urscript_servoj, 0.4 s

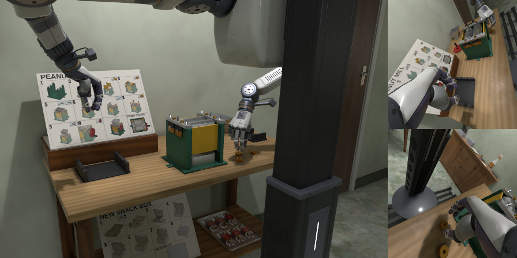R joints 49 52 -98 101 98 -46 -86, 313 -169 850, -1 0 -100, -49 87 0, 38, tips 15 20 125, 23 73 126, 6 73 126, -10 40 66, -21 39 60. L joints 74 92 -98 110 114 -40 -55, 408 389 1048, 0 0 -100, -57 82 0, 17, tips 15 -31 124, 24 -63 126, 7 -63 125, -10 -40 66, -21 -39 60. Torso joints 875. Base. Camera -586 644 1261, 81 -52 -28, -54 -84 1
servoj([0.8510, 0.9030, -1.7073, 1.7566, 1.7102, -0.7999, -1.5045]) # right
rq_move(154) # right
set_thumb([0.015, 0.020, 0.125]) # right
set_index([0.023, 0.073, 0.126]) # right
set_middle([0.006, 0.073, 0.126]) # right
set_ring([-0.010, 0.040, 0.066]) # right
set_little([-0.021, 0.039, 0.060]) # right
servoj([1.2922, 1.6061, -1.7171, 1.9283, 1.9876, -0.6968, -0.9602]) # left
rq_move(210) # left
set_thumb([0.015, -0.031, 0.124]) # left
set_index([0.024, -0.063, 0.126]) # left
set_middle([0.007, -0.063, 0.125]) # left
set_ring([-0.010, -0.040, 0.066]) # left
set_little([-0.021, -0.039, 0.060]) # left
set_torso([0.875])
set_base([0.000, 0.000, 0.0000])

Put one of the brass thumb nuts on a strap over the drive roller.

servoj([0.8140, 0.8410, -1.6980, 1.6598, 1.7188, -0.7881, -1.5540]) # right
set_ring([-0.010, 0.040, 0.065]) # right
servoj([1.2926, 1.6064, -1.7169, 1.9282, 1.9887, -0.6972, -0.9607]) # left
rq_move(211) # left
set_thumb([0.015, -0.032, 0.124]) # left
